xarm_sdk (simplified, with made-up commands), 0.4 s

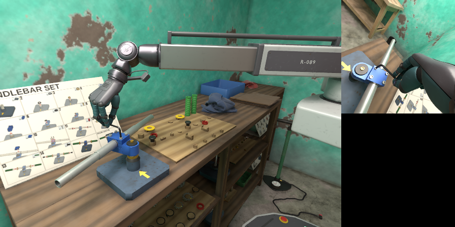R 432 732 173, 10 2 -99, -39 92 -2, 0, tips 14 40 122, 24 55 121, 7 54 123, -8 29 64, -17 31 57. Base. Camera -170 891 433, 78 -52 -36, -55 -83 2
arm.set_servo_cartesian([431.9, 732.0, 173.4, -178.7, 5.7, -157.1])
arm.set_gripper_position(2)
arm.move_thumb(14.5, 39.5, 121.8)
arm.move_index(24.0, 55.4, 121.1)
arm.move_middle(6.5, 54.0, 122.6)
arm.move_ring(-7.6, 29.0, 64.3)
arm.move_little(-16.8, 31.1, 56.7)
base.move(0.0, 0.0, 0.0)

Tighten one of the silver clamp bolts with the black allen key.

arm.set_servo_cartesian([429.8, 733.3, 172.7, -179.1, 5.9, -153.7])
arm.set_gripper_position(0)
arm.move_thumb(16.7, 56.2, 115.0)
arm.move_index(22.8, 50.3, 120.0)
arm.move_middle(4.9, 45.6, 118.4)
arm.move_ring(-7.9, 28.9, 63.6)
arm.move_little(-16.2, 31.0, 58.1)
